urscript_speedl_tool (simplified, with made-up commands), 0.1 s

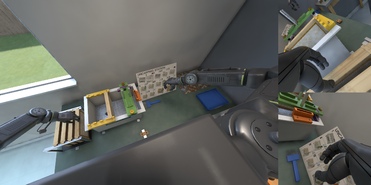R 217 567 398, 0 100 0, -81 0 58, 24, tips 13 21 104, 20 57 105, 5 57 105, -9 34 56, -18 33 50. L -457 665 183, 0 100 1, -95 0 -33, 31, tips 13 -17 104, 20 -61 105, 6 -61 105, -8 -34 55, -18 -33 50. Base. Head -19 57. Camera 863, 0 84 54, 100 0 0

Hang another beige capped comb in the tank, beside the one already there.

right: speedl(in_tool([0.000, 0.000, 0.000, 0.00, 0.00, 0.00]), a=5)
right: rq_move(181)
right: set_thumb([0.000, 0.000, 0.000])
right: set_index([0.000, 0.000, 0.000])
right: set_middle([0.000, 0.000, 0.000])
right: set_ring([0.000, 0.000, 0.000])
right: set_little([0.000, 0.000, 0.000])
left: speedl(in_tool([-0.005, -0.008, 0.007, 0.00, 0.00, 0.00]), a=5)
left: rq_move(155)
left: set_thumb([0.000, 0.000, 0.000])
left: set_index([0.000, 0.000, 0.000])
left: set_middle([0.000, 0.000, 0.000])
left: set_ring([0.000, 0.000, 0.000])
left: set_little([0.000, 0.000, 0.000])
set_base([0.000, 0.000, 0.00])
set_head([0.00, 0.00])
